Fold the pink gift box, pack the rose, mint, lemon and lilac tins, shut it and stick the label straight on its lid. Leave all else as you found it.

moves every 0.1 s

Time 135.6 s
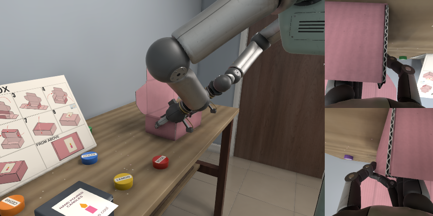C518 R529586530437566542460519410004t500488644i523517643m500509646r477481635e622504559 L497590483441566547437499422015t500517644i523467646m500484647r477490648e501511384

L499501499500500500500t500497499i500501500m500506499r500508497
L497503496t500488495i500506499m500511497r500513495
L495507493499499500500t500478489i500512498m500516494r500518492
Lt500474486i500514497m500519493r500520491
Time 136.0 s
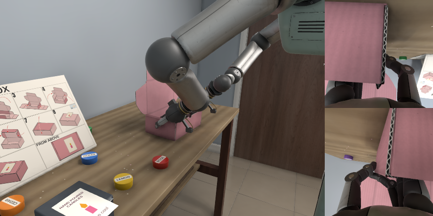C518 R529586529437566542460519410004t500488644i523517643m500509646r477480635e622503559 L497590483442566547437499423011t500514643i523474645m500485647r477491647e501511383

L496503494t500481491i500507499m500514495r500516493
L497498494501497498500t500495498i500497501m500505499r500506498
L497492495503495497500t500502501i500491502m500499500r500501500
L498487498504494496500t500503501r500501500
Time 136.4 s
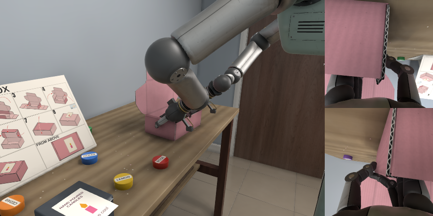C518 R528586529437566542460519410004t500488643i523517643m500510646r477480635e622504559 L497589482442567546439501421013t500514643i523475645m500484648r477488648e501510381

L499484500504494496500t500502500r500502499
L500485500504494496500i500499500
L499487500504495497500t500502501m500504498r500504498
L499492499503496498500i500499501
